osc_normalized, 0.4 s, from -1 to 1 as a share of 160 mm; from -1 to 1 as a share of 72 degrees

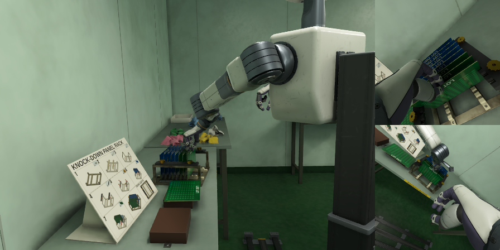R 480 -300 1174, 0 0 -100, 64 76 0, 11, tips 15 34 124, 23 60 125, 6 60 125, -10 40 66, -22 39 59. L 701 31 973, 5 4 -100, -76 -64 -6, 0, tips 16 -40 124, 24 -52 125, 7 -51 125, -10 -43 56, -22 -42 51. Base. Camera -451 847 1336, 81 -56 -16, -58 -82 -5

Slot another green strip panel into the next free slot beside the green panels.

[0.000, 0.000, 0.000, 0.000, 0.000, 0.000, 0.76, 0.000, 0.000, 0.000, 0.000, 0.000, 0.000, 0.000, 0.000, 0.000, 0.000, 0.000, 0.000, 0.000, 0.000, 0.000, -0.001, 0.000, -0.002, 0.000, 0.000, 0.000, 0.87, -0.007, 0.124, 0.034, 0.017, -0.073, 0.013, 0.010, -0.078, 0.020, 0.000, 0.000, 0.000, 0.000, 0.000, 0.000, 0.000, 0.000, 0.000]
